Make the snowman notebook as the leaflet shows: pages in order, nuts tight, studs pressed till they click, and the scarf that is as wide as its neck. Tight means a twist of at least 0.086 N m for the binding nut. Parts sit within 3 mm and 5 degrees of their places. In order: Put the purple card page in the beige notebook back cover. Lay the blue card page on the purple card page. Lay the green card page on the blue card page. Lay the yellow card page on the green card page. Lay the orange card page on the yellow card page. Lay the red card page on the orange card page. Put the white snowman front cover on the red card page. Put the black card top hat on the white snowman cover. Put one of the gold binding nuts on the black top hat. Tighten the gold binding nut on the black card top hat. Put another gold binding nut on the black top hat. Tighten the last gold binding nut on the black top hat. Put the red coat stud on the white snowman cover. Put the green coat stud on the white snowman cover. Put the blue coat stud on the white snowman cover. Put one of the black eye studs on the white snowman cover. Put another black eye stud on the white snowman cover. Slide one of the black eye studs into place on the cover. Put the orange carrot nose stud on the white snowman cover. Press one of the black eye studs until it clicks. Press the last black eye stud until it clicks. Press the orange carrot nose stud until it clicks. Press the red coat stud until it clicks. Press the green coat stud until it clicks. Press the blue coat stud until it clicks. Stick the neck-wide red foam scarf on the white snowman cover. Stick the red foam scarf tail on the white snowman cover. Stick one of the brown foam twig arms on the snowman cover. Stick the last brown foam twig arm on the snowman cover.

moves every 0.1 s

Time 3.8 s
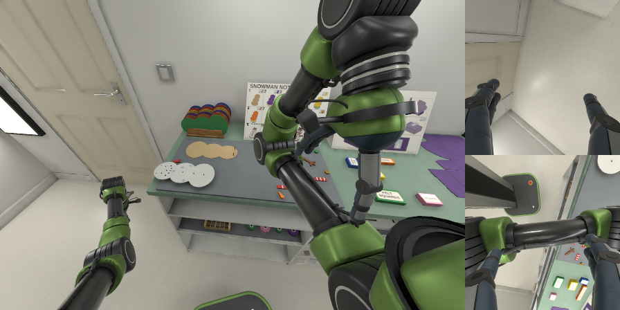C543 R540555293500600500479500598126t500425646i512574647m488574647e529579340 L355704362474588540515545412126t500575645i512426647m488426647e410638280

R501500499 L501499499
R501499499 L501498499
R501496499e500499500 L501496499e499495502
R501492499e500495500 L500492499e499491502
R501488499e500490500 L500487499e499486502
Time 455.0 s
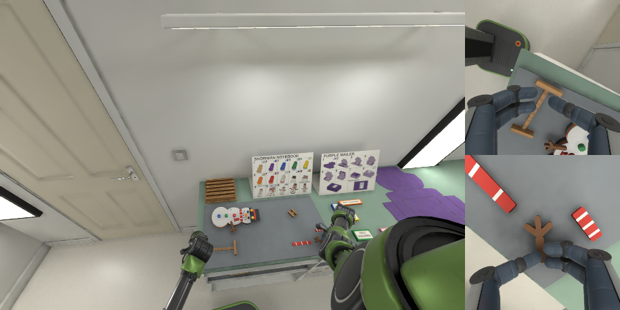C543 R627744329500600501550499586003t500490628i512510630m488510630e584647287 L460726314500600501455499589015t500517630i512485631m488484631e438662217

R482475504512505490500
R472471506516507488500
R458472511517510489500
R447475516516513494500t500505497i500497499
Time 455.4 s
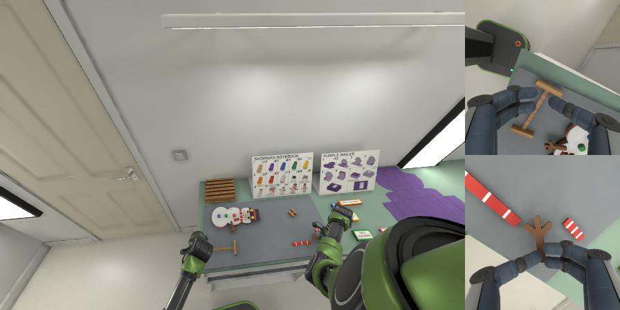C543 R620736332511598514555482582002t500490628i512509630m488509630e570657274 L460726314500600501455499589015t500517630i512485631m488484631e438662217

R435482523512517500500
R428489527508519506500
R423494529504520510500
R421497530500520512500
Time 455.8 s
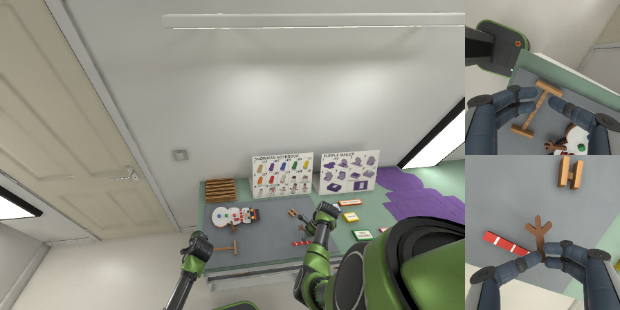C543 R600732340513597522569475567002t500490628i512509630m488509630e560660267 L460726314500600501455499589015t500517630i512485631m488484631e438662217

R420498530497521513500
R420498531494521513500
R419498531490522512500
R419499532487522510500
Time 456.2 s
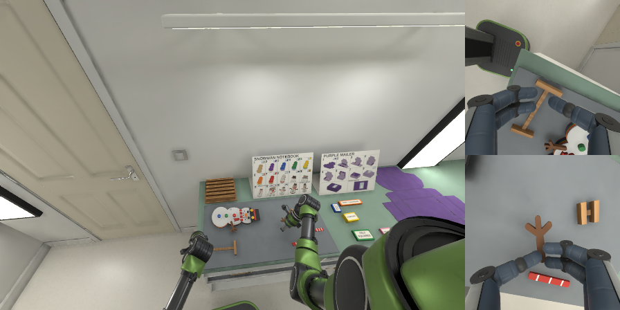C543 R575731350506599515585488551002t500490628i512509630m488509630e557660270 L460726314500600501455499589015t500517630i512485631m488484631e438662217

R419498532487522508500
R418498532489522506500
R418498531493522504500
R418498530496523502500
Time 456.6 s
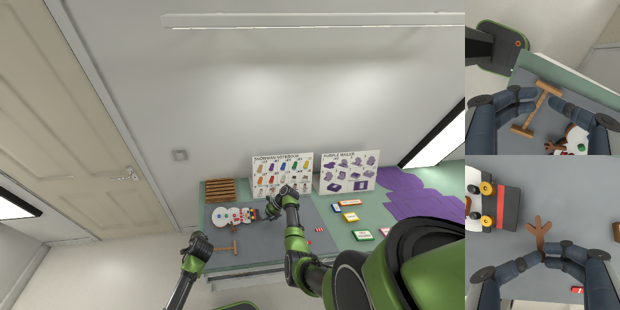C543 R551731359501600501595499530002t500490628i512509630m488509630e554657280 L460726314500600501455499589015t500517630i512485631m488484631e438662217

R418499530499523502500
R418499530500523501500
R418499530501522501500
R419500530501522501500
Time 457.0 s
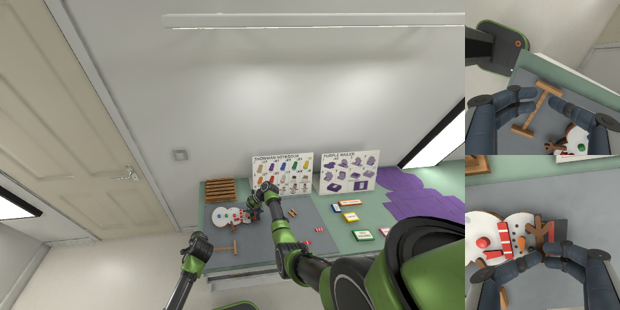C543 R526731369501600500600499507002t500490628i512509630m488509630e548655286 L460726314500600501455499589015t500517630i512485631m488484631e439662217

R421504529501522501500
R426508528501521501500
R439509522501517501500
R455508516501512501500
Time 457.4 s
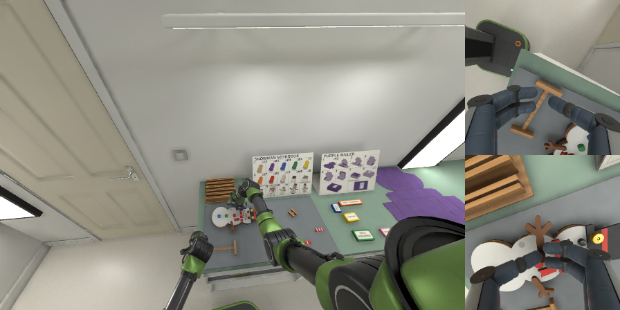C543 R503733378501600499599499485002t500490628i512509630m488509630e539650295 L460726314500600501455499589015t500517630i512485631m488484631e439662217

R474505509501507501500
R487503504
hold
hold
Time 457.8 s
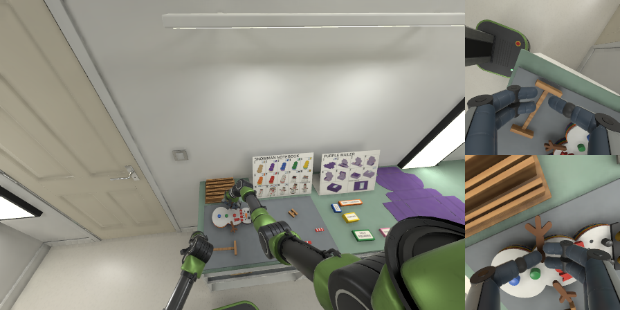C543 R497735380500600500598500479002t500490628i512509630m488509630e536647299 L460726314500600501455499589015t500517630i512485631m488484631e439662216

hold
hold
R500500499
R500501499
R501504499
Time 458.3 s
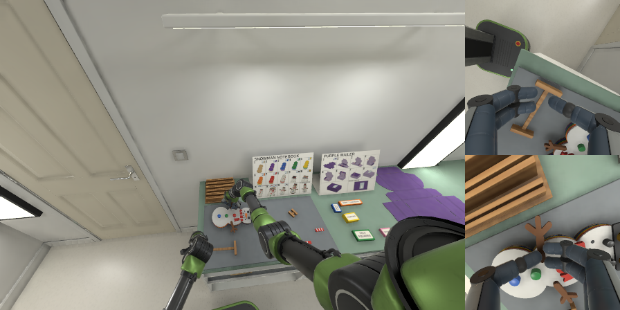C543 R496735380500600500598500479002t500490628i512509630m488509630e536647299 L460726314500600501455499589015t500517630i512485631m488484631e439662216

R501506499
R501508498
R500508499
R500507498
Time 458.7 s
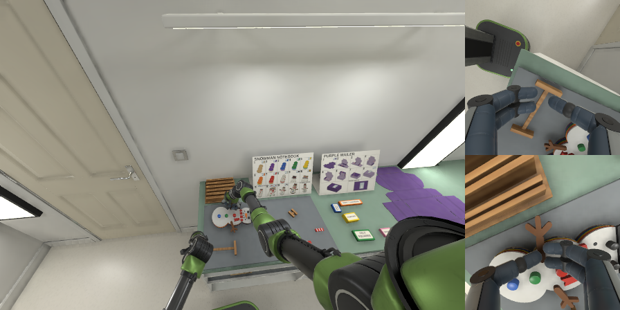C543 R497738380500600500598500479002t500490628i512509630m488509630e535646300 L460726314500600501455499589015t500517630i512485631m488484631e439662216

R500505499501500500500
hold
hold
hold
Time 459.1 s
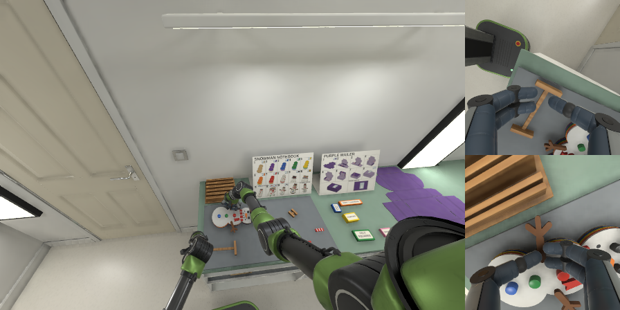C543 R497739380500600501598501479002t500490628i512509630m488509630e535645301 L460726314500600501455499589015t500517630i512485631m488484631e439662216

hold
R500499498
R501500497
R501501497499499500500
R501502498
R500503498
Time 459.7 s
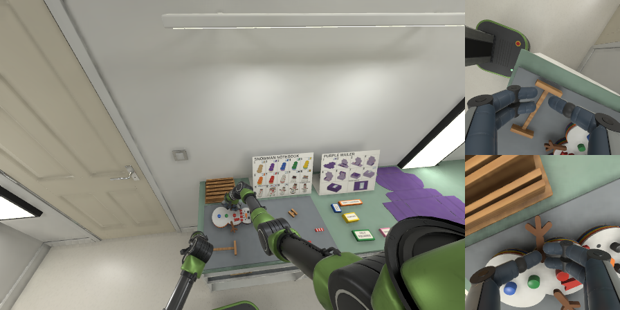C543 R497740380500600500598500479002t500490628i512509630m488509630e535645301 L460726314500600501455499589015t500517630i512485631m488484631e439662216

R500504498500500500500
hold
Rt500504498i500498499
Rt500501500i500499500m500499500
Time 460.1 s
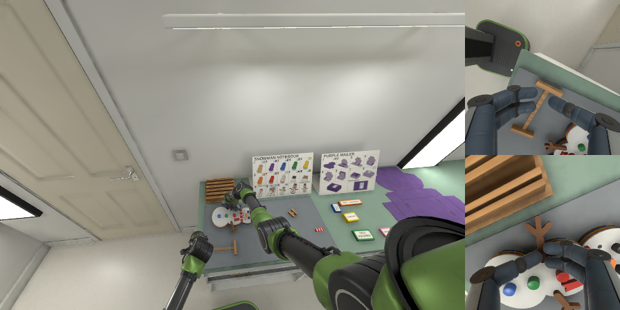C543 R497740380499600500598501479002t500491627i512510630m488510630e535645302 L460726314500600501455499589015t500517630i512485631m488484631e439662217

Rt500499500i500501500m500501500
Rt500497500i500502500m500502500
Rt500496501i500504500m500504500
Rt500495501i500504500
Rm500503500
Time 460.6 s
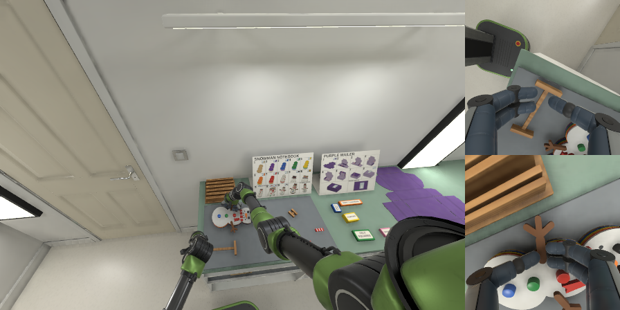C543 R497741379500600500598500479009t500487627i512513630m488513630e535645302 L460726314500600501455499589015t500517630i512485631m488484631e439662217

Rt500497501
Rt500498501
hold
Rt500501500
Rt500501500
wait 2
R501497499
R500494499
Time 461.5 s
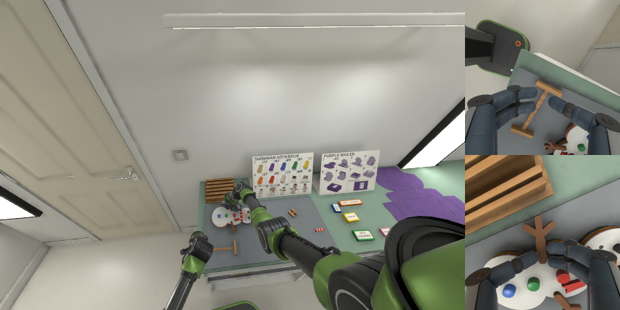C543 R497741379500600500598500479011t500486628i512514630m488514630e535645302 L460726314500600501455499589015t500517630i512485631m488484631e439662216

R497487497500499500500
R490479495500498500500t500496500i500504500m500505500
R476474489500495500500t500486500i500513500m500513500
R460471483500492500500t500481503i500518502m500518502
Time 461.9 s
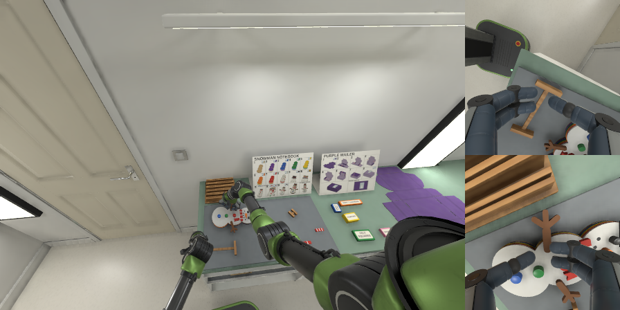C543 R493735378500600500598501482026t500478629i512521630m488521631e535647298 L460726314500600501455499589015t500517630i512485631m488484631e438662216

R445472477500488500500
R434474473500486500500t500491502
R428474471500485500500
R426474471500485500500
